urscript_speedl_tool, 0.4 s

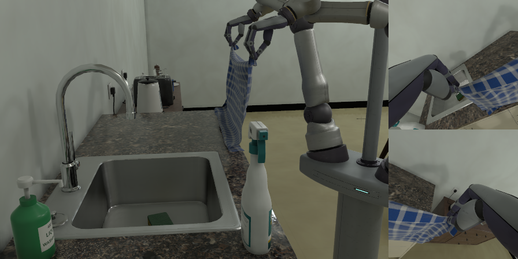R 175 138 1927, -24 97 6, -93 -25 26, 0, tips 16 39 136, 22 52 137, 6 53 138, -12 53 134. L 198 138 1345, -28 96 -3, 95 28 9, 0, tips 14 -44 136, 23 -55 138, 5 -52 135, -12 -53 133. Camera 1387, -1 28 96, 100 3 0

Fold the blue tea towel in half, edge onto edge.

speedl(in_tool([-0.004, -0.068, 0.221, 0.31, 0.02, 0.00]), a=5) # right
rq_move(255) # right
set_thumb([0.000, 0.000, 0.000]) # right
set_index([0.000, 0.000, 0.000]) # right
set_middle([0.000, 0.000, 0.000]) # right
set_ring([0.000, 0.000, 0.000]) # right
speedl(in_tool([-0.001, 0.077, 0.217, -0.34, -0.03, -0.18]), a=5) # left
rq_move(255) # left
set_thumb([0.000, 0.000, 0.000]) # left
set_index([0.000, 0.000, 0.000]) # left
set_middle([0.000, 0.000, 0.000]) # left
set_ring([0.000, 0.000, 0.000]) # left
